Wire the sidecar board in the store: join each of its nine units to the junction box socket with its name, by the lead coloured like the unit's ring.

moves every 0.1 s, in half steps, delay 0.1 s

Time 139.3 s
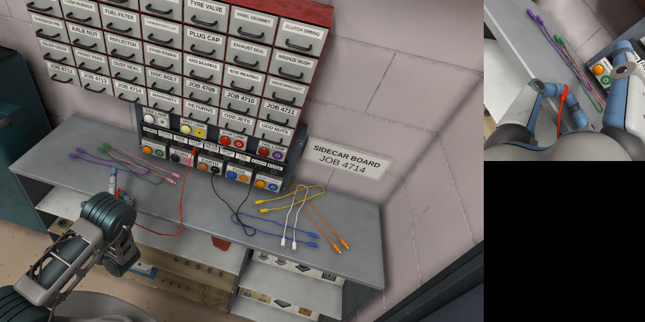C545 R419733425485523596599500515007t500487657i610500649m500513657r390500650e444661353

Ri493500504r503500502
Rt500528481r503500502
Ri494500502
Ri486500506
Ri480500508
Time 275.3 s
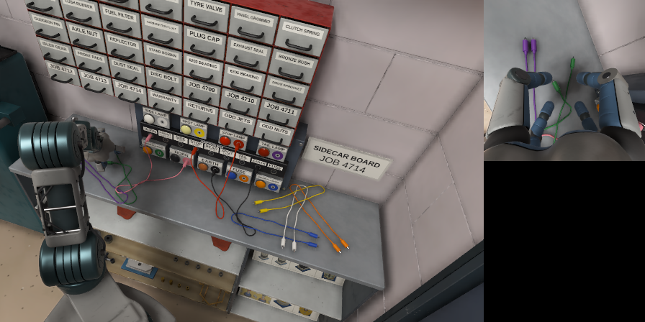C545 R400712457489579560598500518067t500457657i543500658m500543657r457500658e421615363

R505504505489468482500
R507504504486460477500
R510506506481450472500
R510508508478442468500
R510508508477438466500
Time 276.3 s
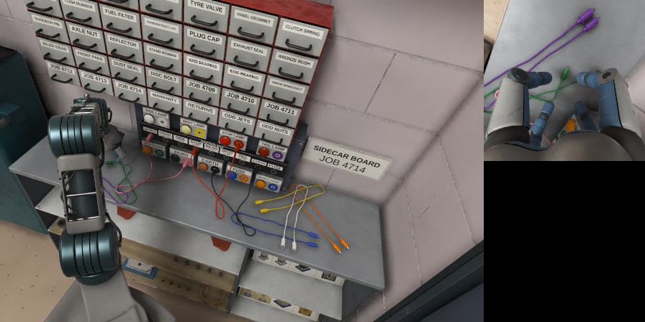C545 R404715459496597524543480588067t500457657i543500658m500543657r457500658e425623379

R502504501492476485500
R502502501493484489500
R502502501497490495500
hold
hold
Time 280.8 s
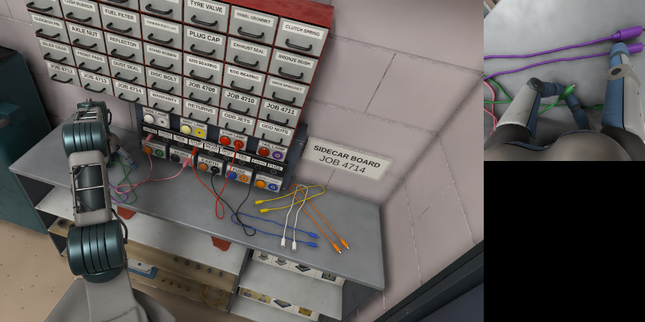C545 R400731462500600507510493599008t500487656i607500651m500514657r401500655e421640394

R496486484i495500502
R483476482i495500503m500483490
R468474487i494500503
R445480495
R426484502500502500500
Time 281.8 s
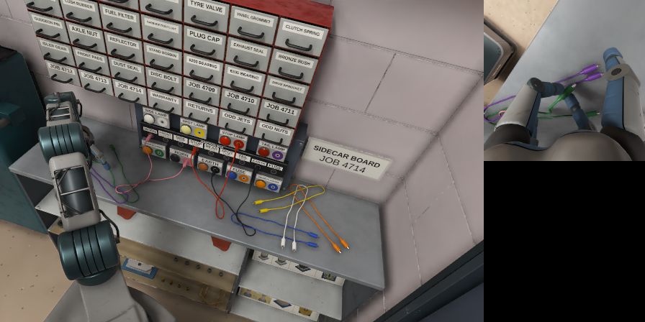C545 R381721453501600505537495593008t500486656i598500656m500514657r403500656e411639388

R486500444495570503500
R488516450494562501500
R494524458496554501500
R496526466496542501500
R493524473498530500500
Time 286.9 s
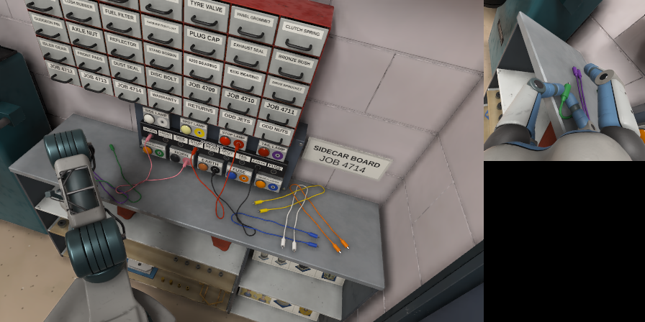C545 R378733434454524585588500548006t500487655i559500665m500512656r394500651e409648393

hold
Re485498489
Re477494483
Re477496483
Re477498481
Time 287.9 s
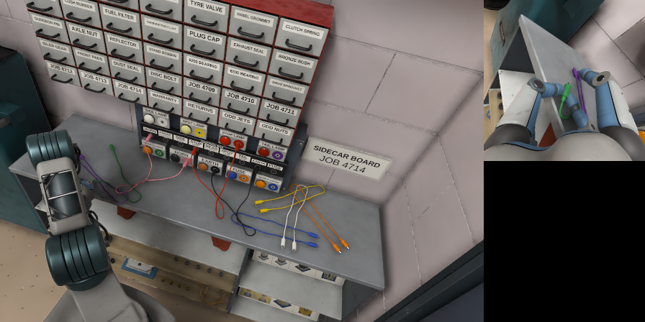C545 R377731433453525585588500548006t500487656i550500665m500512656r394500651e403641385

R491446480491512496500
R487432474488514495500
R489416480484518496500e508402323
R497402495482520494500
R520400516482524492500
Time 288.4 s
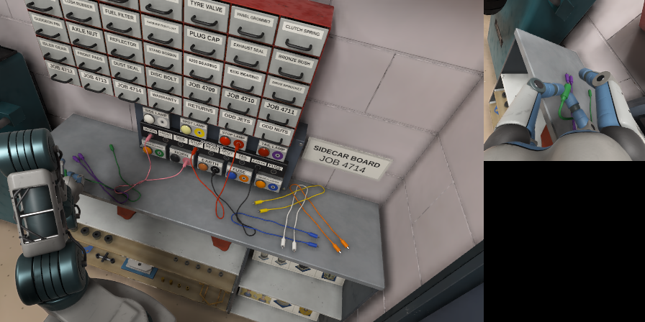C545 R374716428463533587592501539006t500487655i550500665m500512656r394500651e404623360

R542410537480528493500
R558442552482524494500
R567472556486520495500
R564492552489516497500
R551496539491510498500
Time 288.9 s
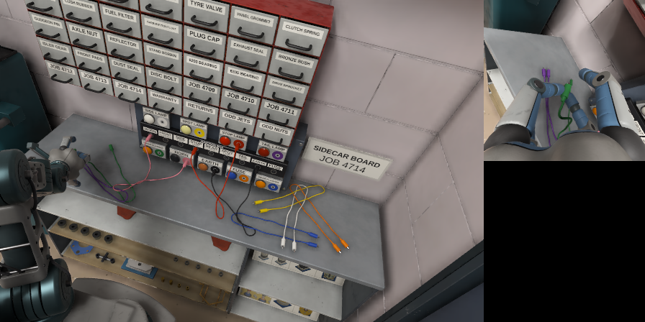C545 R386698437483549586598500520006t500487655i550500665m500512656r394500651e410611336

R535496526496506499500
R523498517498504499500
R510498508
hold
R502500500500502500500
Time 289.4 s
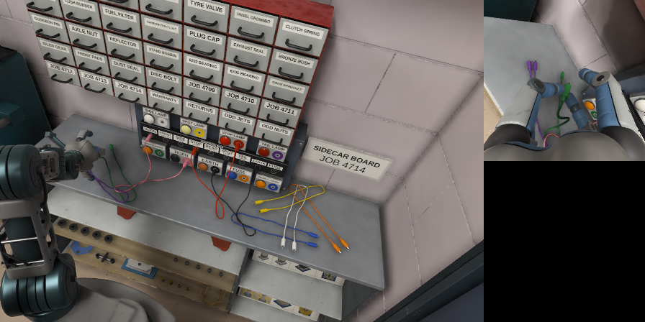C545 R395697444488553584599500514006t500487655i550500665m500512656r394500651e413611339

hold
hold
R500500502i497500498r505500502
Ri480500497r504500502
R500500500i480500497r514500507
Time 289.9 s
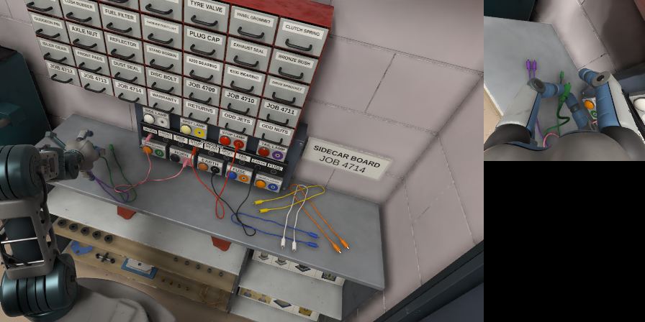C545 R395697444489553584599500513006t500487655i548500664m500512656r396500652e413611339

Ri480500496r520500508
Ri484500495r520500508
Rr520500507
Ri493500497r521500505
Rr521500504
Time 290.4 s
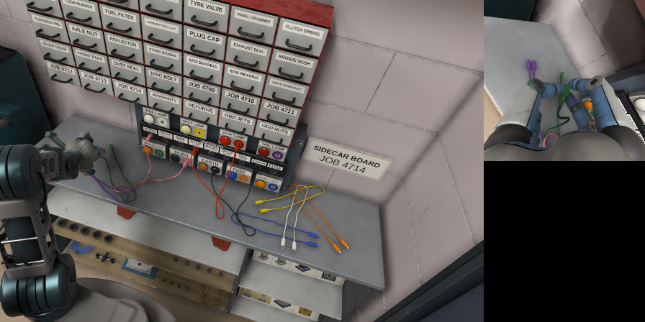C545 R395697444489553584599500513006t500487655i523500659m500512656r417500661e413611339

Ri496500498r521500503
Ri495500498m500470478r521500501
hold
hold
R511502512500500498500
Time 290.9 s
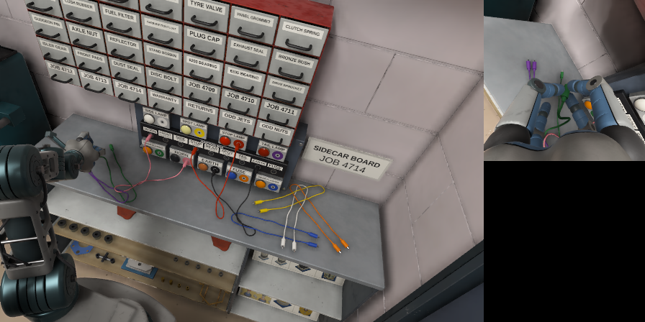C545 R395697444489553584599500513006t500488655i521500658m500513657r447500666e413611339

R523506525501500494500
R542514545503502489500
R557518554506504482500
R581522544509510471500
R600526523512514458500
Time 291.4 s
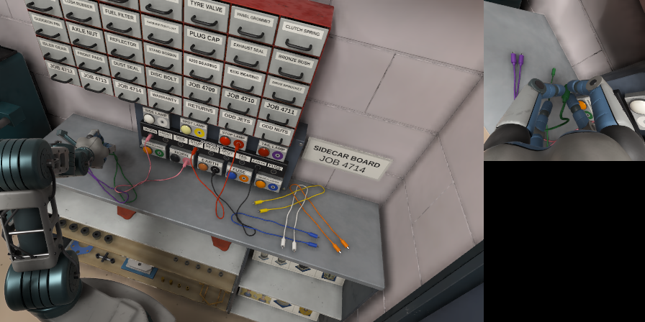C545 R405700454497551586599488510006t500489655i521500658m500514657r450500665e414615350

R609528498516518449500
R608534479515520443500
R593542475509524446500
R576550483503526452500
R554554495499528461500
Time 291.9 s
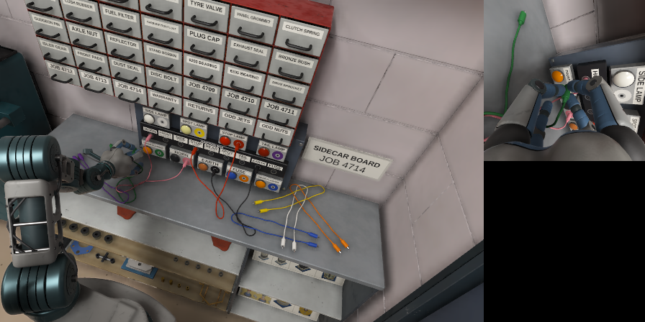C545 R431708453529537588586449493006t500489655i521500658m500514657r450500665e409624360

R540550504497526470500
R529542518497518480500
R524532529499512488500
R517522537
R514516540500502498500
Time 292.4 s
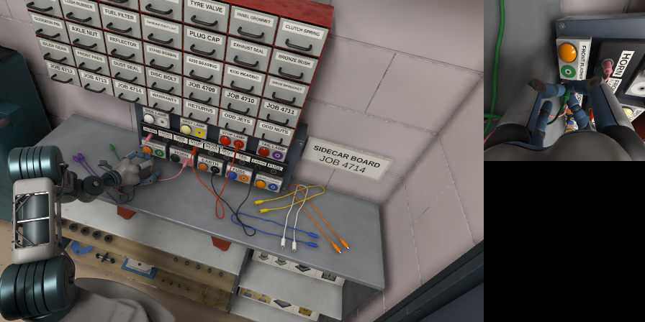C545 R442720456552529580568430480006t500489655i521500658m500514657r450500665e401644372

R511510536
R509508527
R503504514
hold
hold
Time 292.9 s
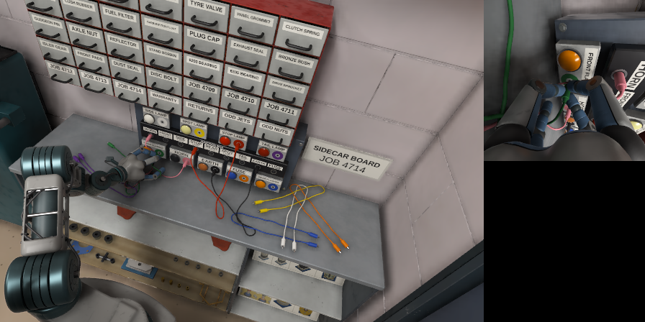C545 R445723464553528580567429480006t500489655i520500658m500514657r451500665e403648378

hold
Ri499500500m500473482r498500498
Rr521500497
hold
Rt500522485i497500499m500470481r520500496
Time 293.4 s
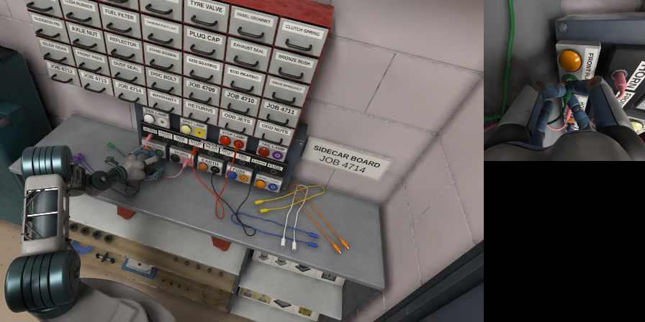C545 R445723464553528580568429480006t500491654i521500658m500516658r458500664e403648378

Rr514500496
Rt500520486i496500498m500469480r509500496
Ri495500498r508500496
hold
hold
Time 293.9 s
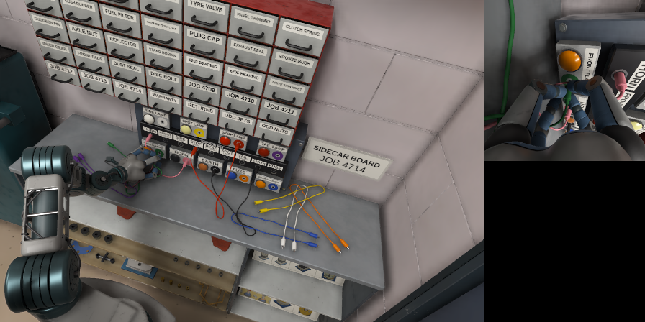C545 R445723464553528580568429480006t500492653i520500658m500517658r479500658e403648378

hold
hold
Re499498513
R499500496
R496498484
R490490469
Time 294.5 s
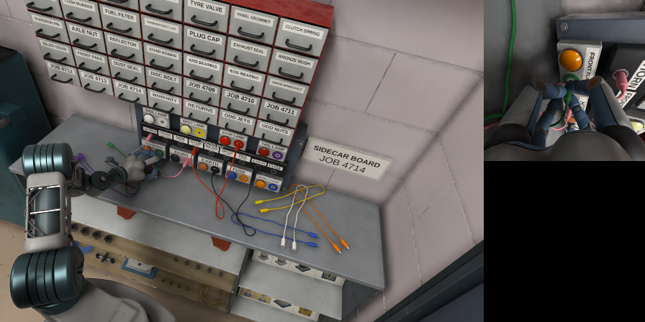C545 R445722462553528580568429480006t500492653i520500658m500517658r480500657e403647378

R488490462
R488490458
R481486455
R476484452
R474482453
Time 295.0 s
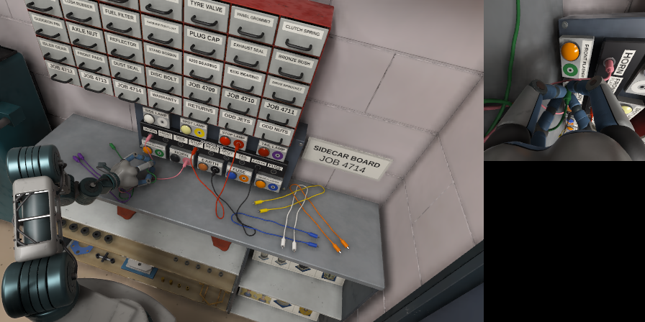C545 R440719451553528580568429480006t500492653i520500658m500517658r480500657e398643370

R473480451
R472480451
R474482455
R479486466
R488490478
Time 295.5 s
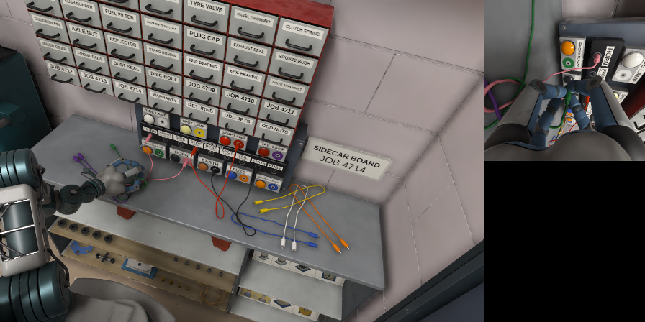C545 R434715439553528580568429480006t500492653i520500658m500517658r480500657e393639362

R493496489e491498496
Re495498503
R500500500
hold
R499498502499500502500
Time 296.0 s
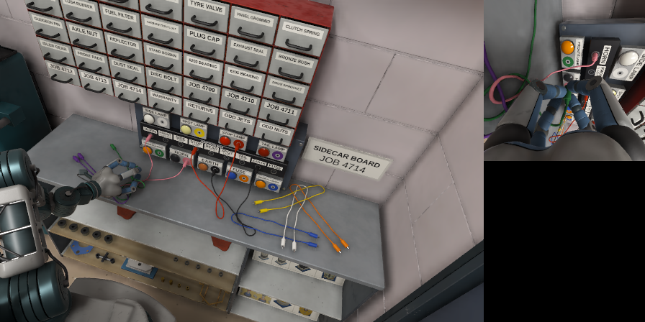C545 R432714437553528580568429480006t500492653i520500658m500517658r480500657e392638360

R490496502495498505500
R480494503491492513500
R466488504483486523500
R455484509477482530500
R445482511472478536500
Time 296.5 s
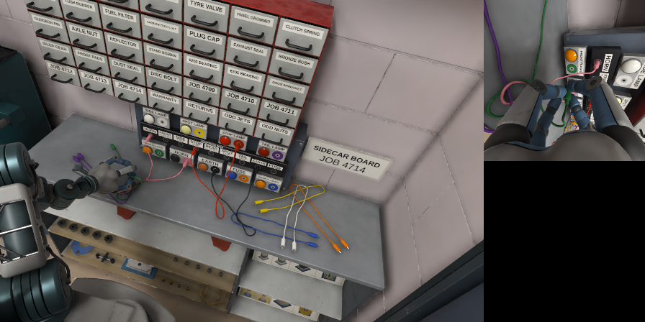C545 R427712438544542580577436491006t500492653i520500658m500517658r480500657e396629356

R438486515468476539500
R434492526467474541500
R435502537467474541500
R438514548467474541500
R443520551470476538500
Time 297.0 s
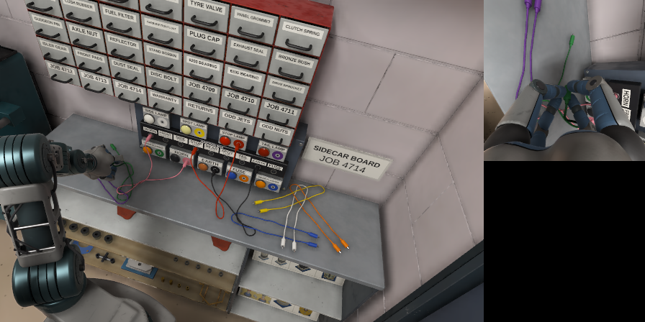C545 R409712444508572569592468523006t500492653i520500658m500517658r480500657e412614349

R452518547474478535500
R462518536479482530500
R476522527486486520500
R484526518491492513500
R492528510496496507500
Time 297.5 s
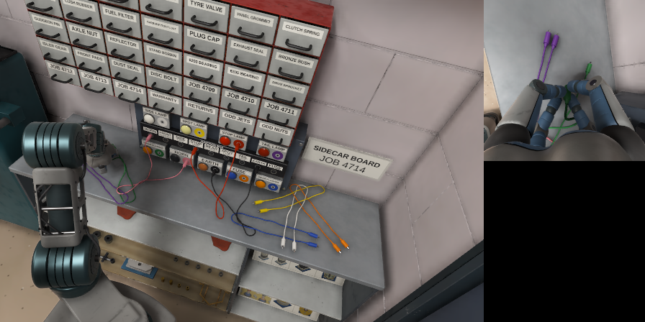C545 R398718454479583552591497541006t500492653i520500658m500517658r480500657e422617364

R497530503
R500532500
R500530500
R500528500
R500520500
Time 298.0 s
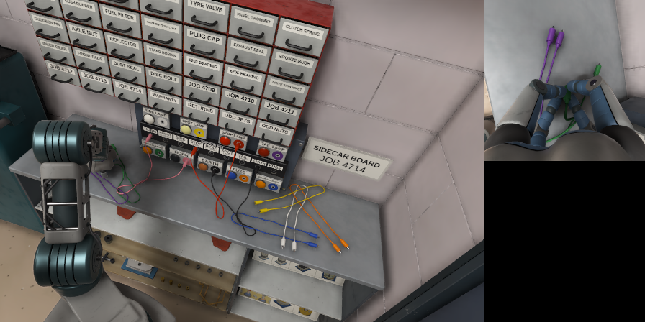C545 R397727454477583551591500542006t500492653i520500658m500517658r480500657e422621372

R500510500
hold
hold
Rt500498497i509500500m500498496r491500500
Rt500489497i508500499m500508499
Ri508500499r491500500
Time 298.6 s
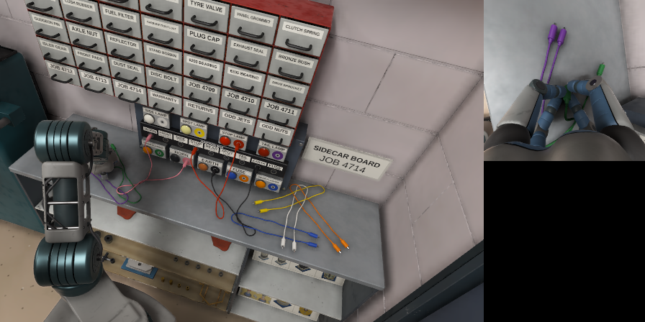C545 R397728454477583551591500542009t500491652i523500657m500518657r476500657e422622372

Rt500489497i507500500m500508499
Rt500487502i503500501m500511501r496500500
R502500500498500500500t500492504i501500501m500507501r494500501
Rt500496505i499500501m500504502r493500501
Rt500501502r492500502
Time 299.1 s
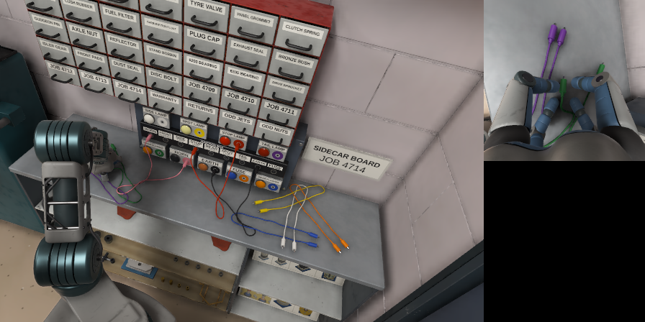C545 R397728454477583551591500542037t500474652i530500658m500530657r471500657e422622372

Ri499500500r492500502
Rt500501500m500499500r492500503
Rr493500503
hold
R500502498r494500503
R501488498r495500503
R501474496
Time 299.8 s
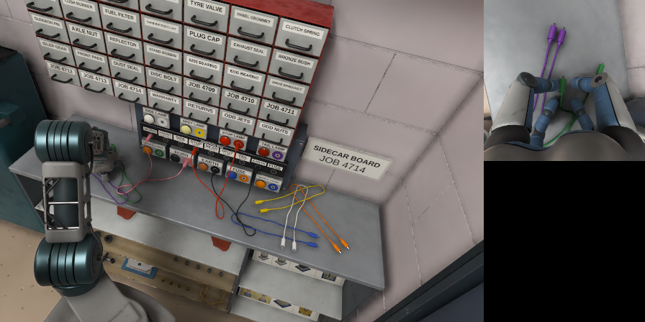C545 R397727454477583550591500542036t500475654i529500658m500530658r469500658e422621372

R503458495500498500500r499500500
R504454493497494497500t500497502i501500500r503500498
R507464496488482486500t500496502m500500499r504500498
R506480501482472476500t500496502r504500498
R507490502478466470500
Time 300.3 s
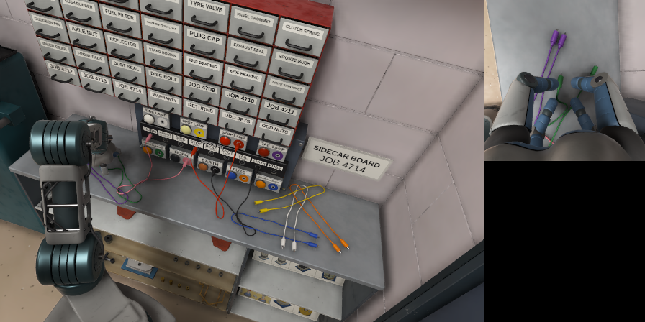C545 R398718453478587544586496550039t500472656i530500658m500530658r468500658e424618367

R507494502476462469500t500498501
R507496502474460469500t500499501
R507496502474462469500
R506496501479468474500
R504498501485474479500
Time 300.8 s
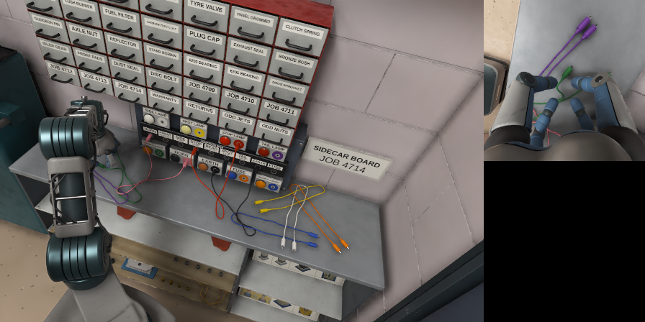C545 R400716453495598517559489580041t500470657i530500658m500530657r469500658e421624378

R504500501488482484500
R500500500491488490500
R500498500497494495500
hold
hold
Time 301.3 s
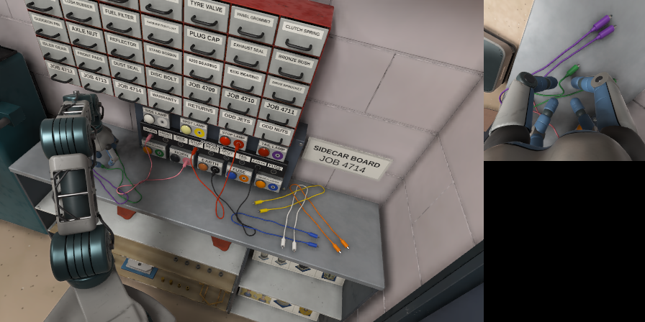C545 R401716453502599510550490586041t500470658i530500658m500530657r469500658e419627381

hold
R495510503498498500500t500505500i537500505m500495500r463500505
R488518509496494499500i594500480m500490500r406500480
R483524514494490499500t500505500m500496500
R479526515494488501500t500505500m500495500r439500475
R479530515494488501500t500505500m500497500
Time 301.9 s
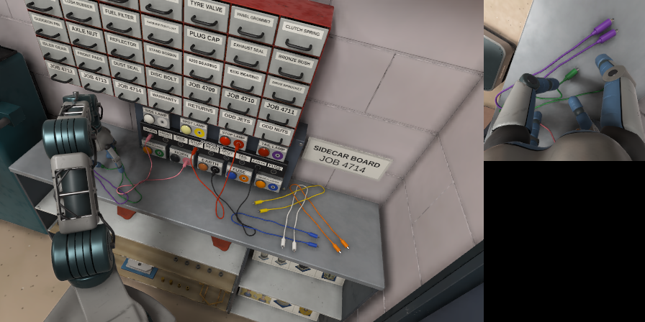C545 R399719454502600508546492588030t500474658i602500654m500524657r398500653e418630384

R480530517494488501500t500506497i505500496m500489496r495500496
R484526512496490501500t500502500i502500498m500498500r498500498
R492522508496492501500t500508497i498500502m500489495r502500502
R495518503496492501500t500499502i501500499m500503502r499500499
R499520502t500503498i499500501m500494497r501500501
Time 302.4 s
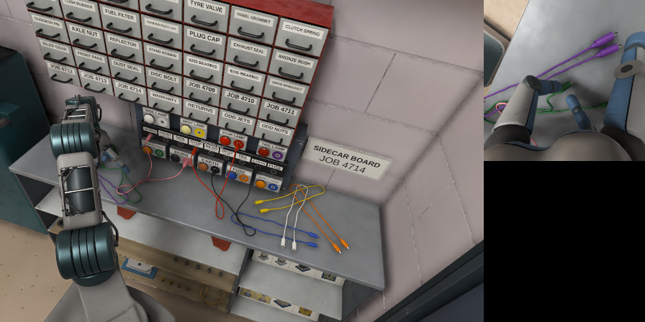C545 R394727457501600503537497593017t500481656i623500639m500517656r377500639e416639391

R500518502499496502500t500496502i502500498m500506503r498500498
R500518500498494500500i501500499
R500516502498496500500
R498512500498496500500
R500510500
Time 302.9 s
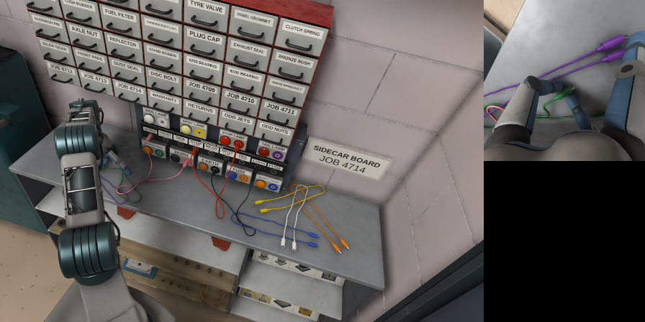C545 R394731458501600500533500594020t500480657i624500638m500519657r376500638e416642393

hold
hold
Rt500504500m500496500
hold
hold
Rt500504501m500496501
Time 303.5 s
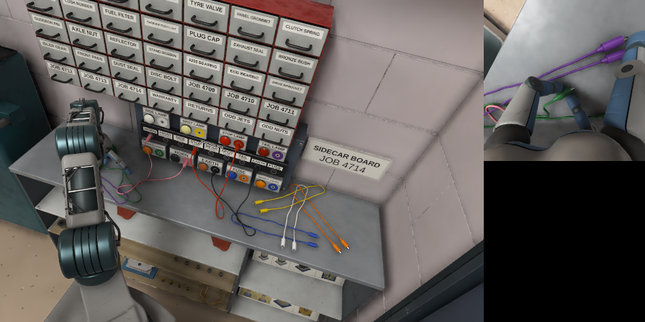C545 R394731458500600500532500595015t500483657i624500638m500517657r376500638e417643394

Rt500499500m500499500
Rt500504498i498500502m500493497r502500502
Rt500508495i494500505m500486492r505500504
Rt500511494i493500506m500484490r507500506
Ri493500506r507500505
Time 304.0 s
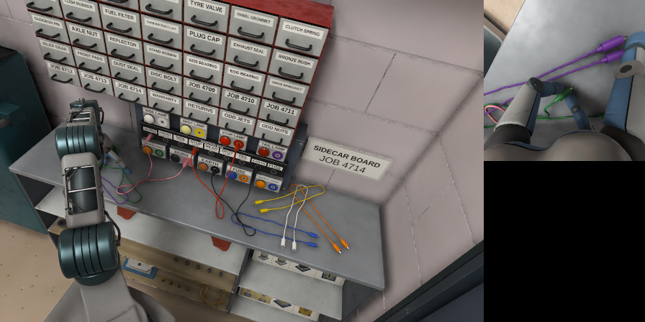C545 R394731458500600500532500595010t500485656i622500640m500515656r377500639e416643394

Ri493500505m500485492r507500505
Ri493500505r507500505
Ri493500505r507500505
Ri493500505r506500504
Ri493500505r507500504
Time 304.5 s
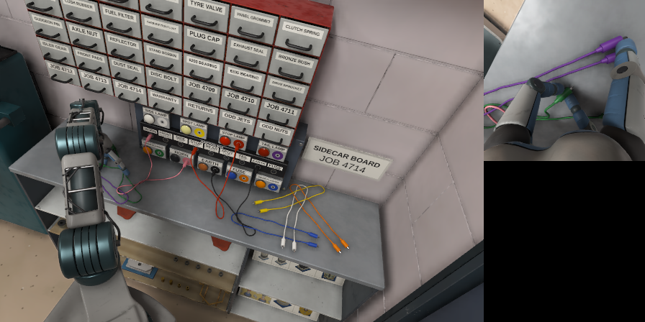C545 R394732458500600500532500595009t500486656i613500647m500514656r388500647e416643394

R501504498i493500505r506500504
R499494494
R497482486500502498500i496500503r504500503
R493474481500508500500i500500499r506500503
R488468476500516500500r507500503
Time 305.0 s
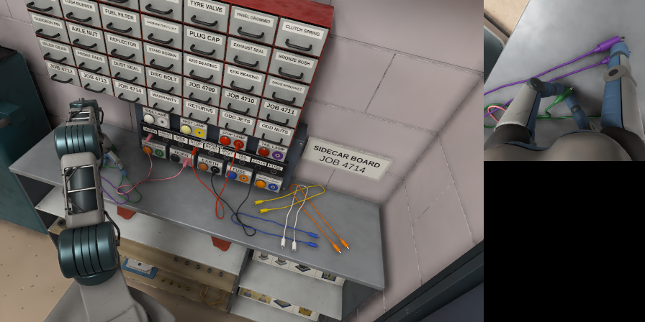C545 R394730457500600500533500595009t500486656i607500652m500514656r395500652e416641392

R480466468500530500500
R471468458500542498500
R463476449500554498500
R457486449500560500500e467480459
R456502453498554500500e467490465
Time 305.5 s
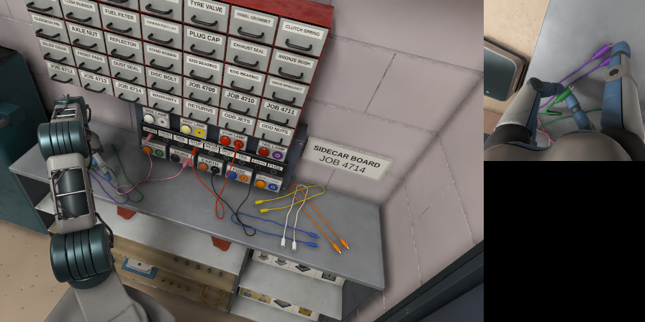C545 R387722447501600500561499580009t500486656i609500650m500514656r402500655e413633384

R459516461498546500500
R471522472500536500500
R478522479500524500500
R486524483500514500500
R493528487
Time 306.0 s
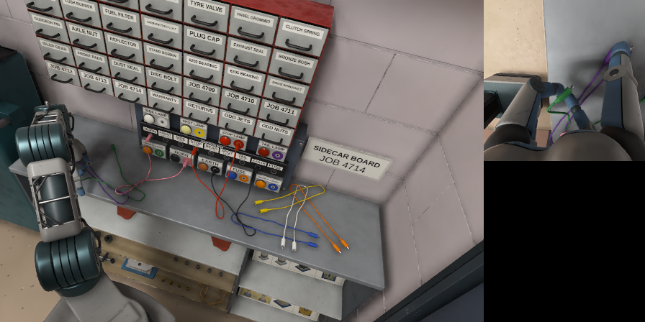C545 R378726437500600500586500551009t500486656i609500650m500514656r402500655e406631378

R496524491
R498518492
R499510496
hold
R500500500
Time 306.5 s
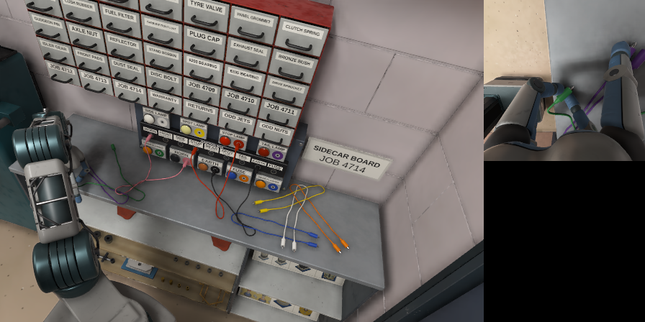C545 R377731435500600500588500548009t500486656i609500650m500514656r402500655e404633377

hold
R500500500505500503500t500508497m500486493r501500501
R501500498519500510500t500506498m500490495
R503498495531500517500t500504498m500492496
R504500493538502520500t500503498m500494497
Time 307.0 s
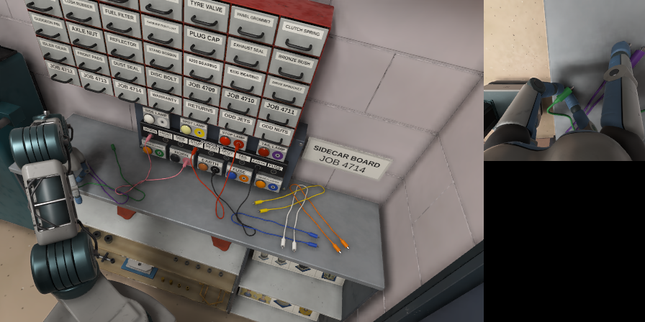C545 R377731435493599512587500548009t500486656i609500650m500514656r403500655e406627372

R504500493538502521500i501500499m500495497r499500500
R504500493538500521500t500502499i502500499m500496498r496500499
R503502495540498521500i503500498r495500498
R503504495540500521500i503500497m500496498r494500497
R502504493540500521500i504500497r494500497
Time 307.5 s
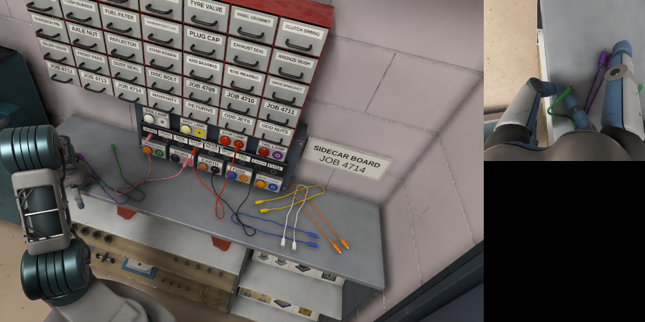C545 R377731434475585546588500548011t500485656i612500649m500515656r398500654e410620362

R503506495538500521500m500497499r494500496
R501508498538500521500t500502500i503500498r495500497
R501510498540500521500r496500497
R501510498538500520500i502500498
R502510500527500516500
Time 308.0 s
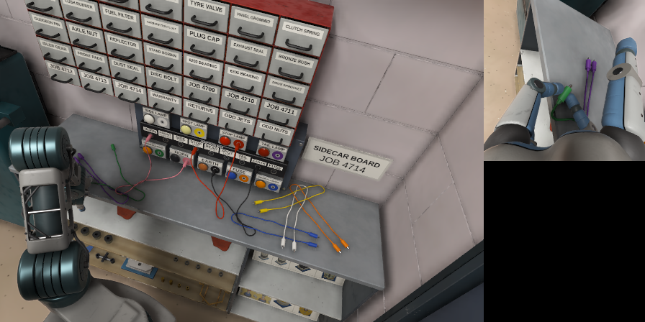C545 R377732434462560570588500548011t500486657i615500646m500515657r392500650e412623367

R500508502519500512500r498500499
R500508502515498509500
R497506503514498507500
R499508504514500507500
R501510504515500509500
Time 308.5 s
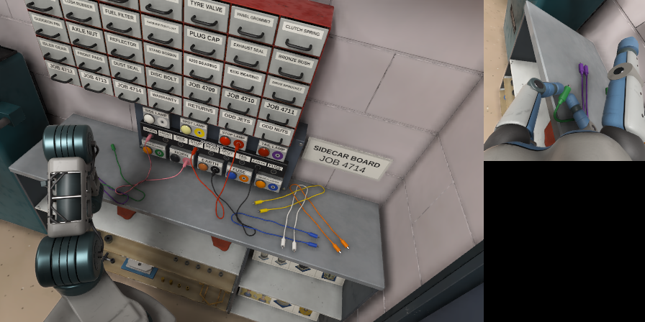C545 R377732434457543579588500548011t500486657i616500645m500515657r389500649e416635384

R504512501515500509500
R502512500516498508500
R498512499516498508500
R500512498514498507500
R498510499507498504500
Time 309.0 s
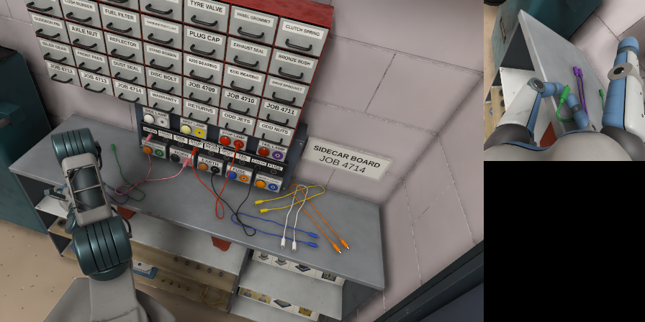C545 R378733434454526585588500547010t500485657i616500645m500515657r389500649e412648395

hold
hold
hold
Rt500509495i501500499m500486492r499500499
Rt500519488m500471481r501500500
Rt500529480i498500501m500459466r504500502
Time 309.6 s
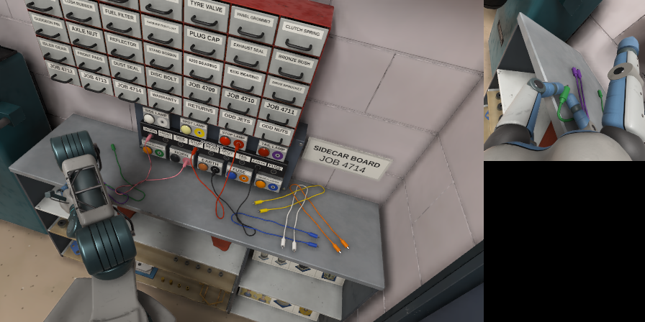C545 R378733434454524585588500548008t500486656i617500645m500513656r389500648e411651395

Rt500528479i496500503m500459465r507500504
Rt500528480i494500504r507500504
R500500500500500500500i493500505r506500504
Rt500527481i493500505r506500503
Ri493500505r506500503
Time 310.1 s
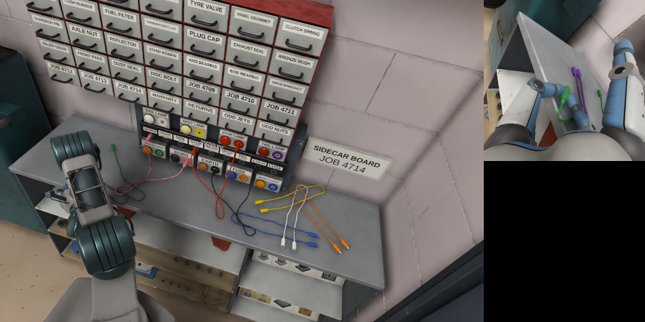C545 R378733434454524586588500547006t500488655i610500649m500513656r397500653e411651395

Ri496500502
Ri499500500
Rt500522486i505500497m500466474r497500499
Rt500509495i512500492m500483490r487500493
Rt500497501i517500487m500501500r480500488
